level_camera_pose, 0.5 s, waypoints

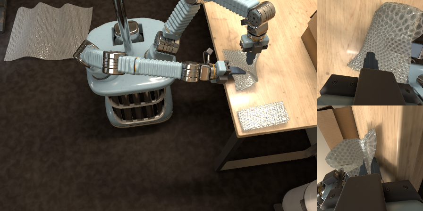R 298 1050 604, 95 28 13, -27 96 -5, 9. L 335 1037 652, 3 97 -24, -99 0 -13, 0. Camera 1930, -3 91 40, 100 4 0
R574763401595528513473596495009 L584759413503597476401500487000

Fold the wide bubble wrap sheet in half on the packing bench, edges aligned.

R574763401595528513473596495005 L592761414503597476401500486000
